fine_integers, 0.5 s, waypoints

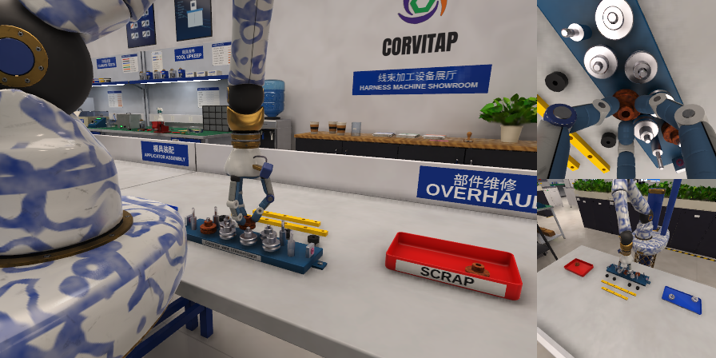R 439 13 882, 0 0 -100, -50 87 0, 21, tips 0 -17 146, 16 9 146, -17 10 146. Base. Camera -94 -361 1111, 84 50 -22, 52 -86 0
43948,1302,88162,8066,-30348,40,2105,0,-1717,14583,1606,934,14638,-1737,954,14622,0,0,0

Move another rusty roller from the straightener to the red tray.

44300,128,92481,8066,-30338,32,630,0,-527,14088,-3,26,13741,-133,58,13823,12,1,-1
